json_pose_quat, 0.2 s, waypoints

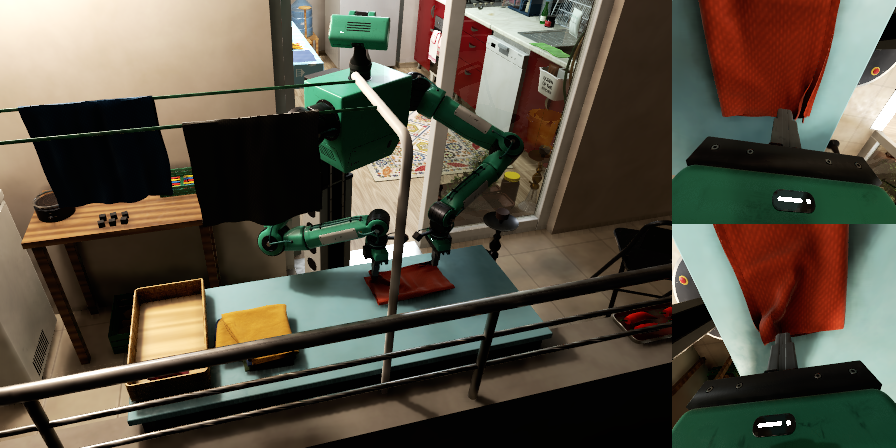R 346 -169 862, 0 -1 -100, 91 -42 1, 0. L 432 48 847, 1 0 -100, -90 43 0, 0. Base. Camera 1280 -1139 2013, -62 53 -58, 64 77 1
{"right": {"position": [0.346, -0.169, 0.862], "rotation": [0.004, 0.843, 0.538, -0.001], "gripper": 0.000}, "left": {"position": [0.432, 0.048, 0.847], "rotation": [0.003, -0.533, 0.846, -0.001], "gripper": 0.000}, "base": [0.000, 0.000, 0.000]}

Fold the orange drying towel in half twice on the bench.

{"right": {"position": [0.355, -0.168, 0.853], "rotation": [0.000, 0.845, 0.535, 0.002]}, "left": {"position": [0.438, 0.045, 0.835], "rotation": [0.001, -0.533, 0.846, 0.002]}}
